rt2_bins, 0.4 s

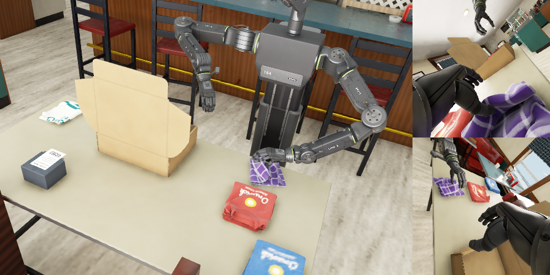R 370 -245 222, 0 0 -100, 71 71 0, 44, tips 13 11 104, 18 68 106, 3 68 105, -11 68 102, -23 70 92. L 424 40 64, 22 -57 -79, -29 74 -61, 57, tips 13 -5 104, 17 -74 105, 3 -74 105, -10 -74 103, -24 -75 92. Base. Camera 1671 240 1031, -77 -28 -58, -40 91 9

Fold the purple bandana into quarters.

0 128 128 128 128 128 128 116 128 128 128 128 128 128 128 128 128 128 128 128 128 128 128 121 146 138 139 133 128 77 128 128 128 128 128 128 128 128 128 128 128 128 128 128 128 128 128 128
